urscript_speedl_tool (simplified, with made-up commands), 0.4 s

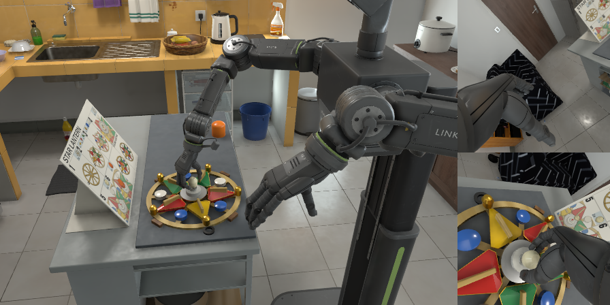R -122 749 1041, 22 96 19, -74 29 -60, 38, tips 13 14 105, 20 64 105, 5 65 106, -8 34 52, -18 33 47. L 83 404 473, 0 100 0, 99 0 10, 81, tips 13 10 103, 18 -89 104, 3 -90 105, -11 -90 102, -24 -88 86. Base. Camera 830, 0 52 85, 100 0 0

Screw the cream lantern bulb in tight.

right: speedl(in_tool([0.004, -0.001, -0.001, 0.00, -0.60, -1.96]), a=5)
right: rq_move(136)
right: set_thumb([0.000, 0.000, 0.000])
right: set_index([0.000, 0.000, 0.000])
right: set_middle([0.000, 0.000, 0.000])
right: set_ring([0.000, 0.000, 0.006])
right: set_little([0.000, 0.000, 0.000])
left: speedl(in_tool([-0.001, -0.001, 0.000, 0.00, 0.00, 0.00]), a=5)
left: rq_move(0)
left: set_thumb([0.000, 0.000, 0.000])
left: set_index([0.000, 0.000, 0.000])
left: set_middle([0.000, 0.000, 0.000])
left: set_ring([0.000, 0.000, 0.000])
left: set_little([0.000, 0.000, 0.000])
set_base([0.000, 0.000, 0.000])
